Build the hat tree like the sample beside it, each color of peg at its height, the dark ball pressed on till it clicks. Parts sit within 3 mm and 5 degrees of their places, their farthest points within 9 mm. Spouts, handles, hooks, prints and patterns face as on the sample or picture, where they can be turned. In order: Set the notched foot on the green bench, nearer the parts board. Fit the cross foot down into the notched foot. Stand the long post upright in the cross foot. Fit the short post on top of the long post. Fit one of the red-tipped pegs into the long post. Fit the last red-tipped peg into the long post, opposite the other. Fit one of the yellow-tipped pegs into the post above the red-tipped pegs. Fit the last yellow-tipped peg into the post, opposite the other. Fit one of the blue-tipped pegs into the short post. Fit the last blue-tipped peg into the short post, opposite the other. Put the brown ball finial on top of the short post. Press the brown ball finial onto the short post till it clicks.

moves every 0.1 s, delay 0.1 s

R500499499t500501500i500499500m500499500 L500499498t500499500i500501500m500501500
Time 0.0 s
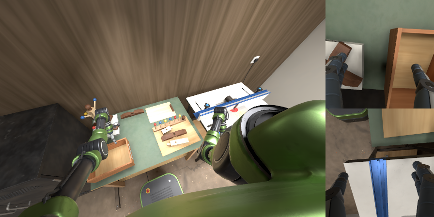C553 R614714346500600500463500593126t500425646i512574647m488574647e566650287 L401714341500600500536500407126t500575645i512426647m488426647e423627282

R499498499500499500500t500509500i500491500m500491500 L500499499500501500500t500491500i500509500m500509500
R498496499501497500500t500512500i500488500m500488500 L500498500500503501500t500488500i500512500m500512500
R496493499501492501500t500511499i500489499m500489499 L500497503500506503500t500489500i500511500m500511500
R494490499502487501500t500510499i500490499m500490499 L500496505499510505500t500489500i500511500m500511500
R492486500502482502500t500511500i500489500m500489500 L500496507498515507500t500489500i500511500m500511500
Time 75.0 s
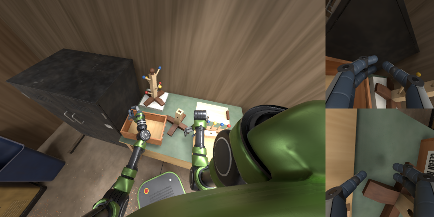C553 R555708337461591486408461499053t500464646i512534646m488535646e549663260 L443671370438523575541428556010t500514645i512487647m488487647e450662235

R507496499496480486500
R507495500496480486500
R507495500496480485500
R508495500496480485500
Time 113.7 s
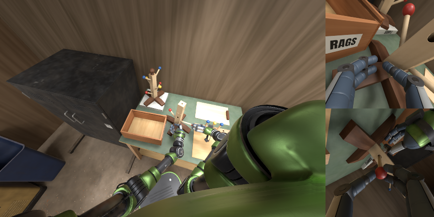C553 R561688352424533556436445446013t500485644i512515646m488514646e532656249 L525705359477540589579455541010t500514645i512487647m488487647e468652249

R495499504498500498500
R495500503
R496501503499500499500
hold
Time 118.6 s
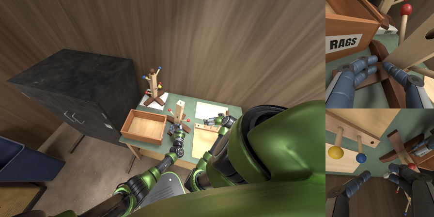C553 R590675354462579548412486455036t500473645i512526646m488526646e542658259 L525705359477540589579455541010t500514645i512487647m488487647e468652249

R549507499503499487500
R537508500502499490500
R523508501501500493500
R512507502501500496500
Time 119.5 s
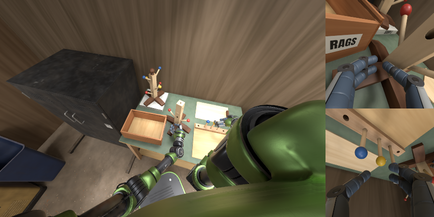C553 R606679354473582550412500453036t500473645i512526646m488526646e545658263 L525705359477540589579455541010t500514645i512487647m488487647e468652249

R498509502
R497517503 Lm500486504
R496522505
R496521505
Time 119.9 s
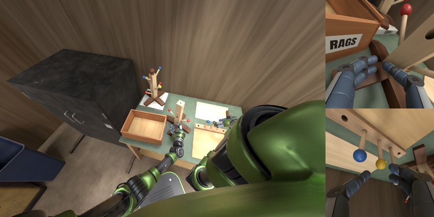C553 R606683355474582550412500453036t500473645i512526646m488526646e544658262 L525705359477540589579455541010t500514645i512487647m488487647e468652249

R497516504
R498509503
hold
Lm500486503
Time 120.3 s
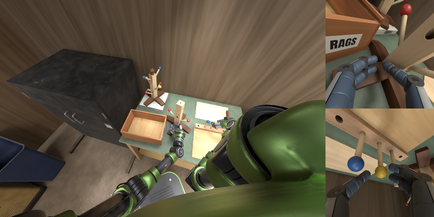C553 R605687356474582550412500453036t500473645i512526646m488526646e544658261 L525705359477540589579455541010t500514645i512487647m488487647e468652249

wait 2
R500501500t500505500i500496500m500496500
hold
Rt500505500i500496500
Rt500505500i500496500m500496500
Rt500505500i500496500
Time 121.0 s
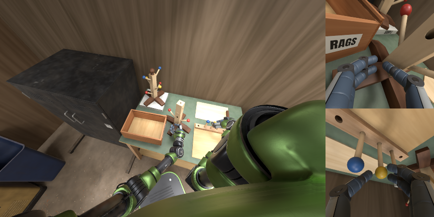C553 R605688356474582550412500453027t500478645i512522646m488522646e543658261 L525705359477540589579455541010t500514645i512487647m488487647e468652249

Rt500505500i500496500m500496500
Rt500505500i500496500m500496500
Rt500505500i500496500
Rt500499500i500501500m500496500
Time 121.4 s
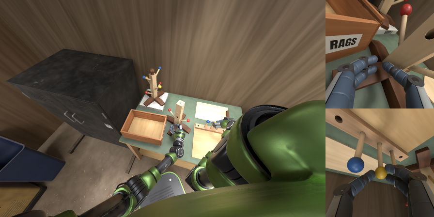C553 R605688356474582550412500453018t500483646i512518647m488518646e543658261 L525705359477540589579455541010t500514645i512487647m488487647e468652249

Rt500509496i500494498m500494498
Rt500518491i500487495m500488495
Rt500519491i500486495m500487495
Rt500516493m500488495 Lm500485503
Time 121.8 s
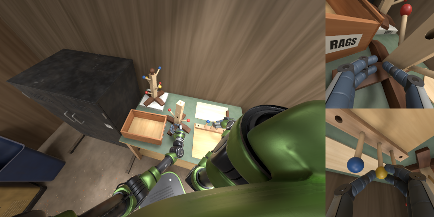C553 R605688356474582550412500453014t500486644i512518646m488516646e543658261 L525705359477540589579455541010t500514645i512487647m488487647e468652249

Rt500517492i500484494m500486495
R500500500t500520491i500482493m500484494
Rt500522489i500481492m500483493
R500499500
R500496500
R500491500
R500485500
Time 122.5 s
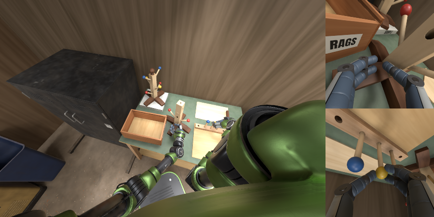C553 R605687356474582550412500453013t500486644i512517646m488516646e544658261 L525705359477540589579455541010t500514645i512487647m488487647e468652249

R500480501
R500476504499499501500
R500475512497498503500
R500477524494496506500
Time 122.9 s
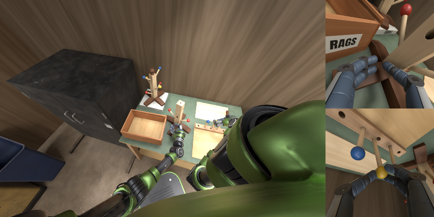C553 R605679357472583549412498453012t500488643i512517646m488515645e547658264 L525705359477540589579455541010t500514645i512487647m488487647e468652249

R497483537491495510500t500519491i500480492
R492488548489493514500
R485493552486493516500
R477496550485493517500
